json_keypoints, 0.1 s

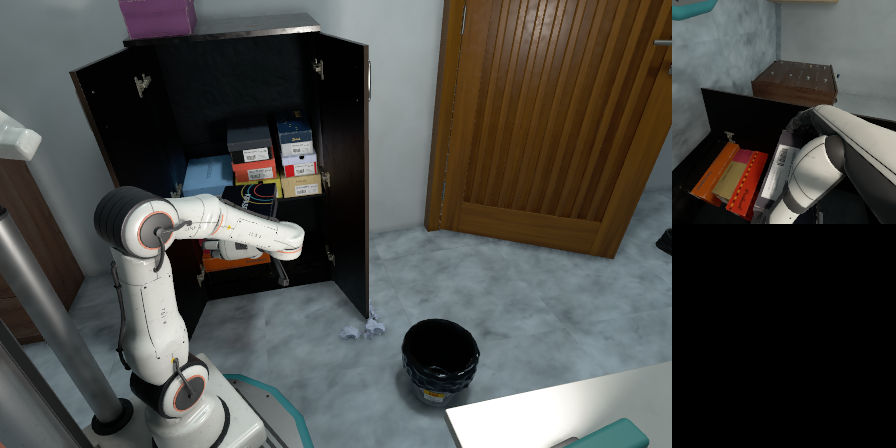R 439 331 569, 47 71 -52, -82 57 4, 136, tips 22 -24 170, 30 154 172, 6 162 170, -17 166 163, -41 155 140. Base. Camera -26 -619 1315, 56 61 -56, 72 -69 -5
{"arm": {"points": [381.9, 246.0, 631.6, 502.6, 286.6, 566.2, 374.8, 376.2, 572.5], "thumb": [21.7, -24.1, 169.6], "index": [29.5, 153.7, 171.7], "middle": [5.9, 162.0, 170.3], "ring": [-17.5, 166.0, 163.2], "little": [-40.6, 155.2, 140.4]}, "base": [0.0, 0.0, 0.000]}

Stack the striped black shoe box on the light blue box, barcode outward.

{"arm": {"points": [369.3, 285.4, 651.4, 487.3, 335.3, 587.5, 353.5, 415.7, 594.1], "thumb": [15.1, 4.9, 175.6], "index": [27.5, 152.5, 172.0], "middle": [6.2, 150.9, 172.3], "ring": [-16.3, 150.1, 169.0], "little": [-37.6, 156.0, 139.6]}}
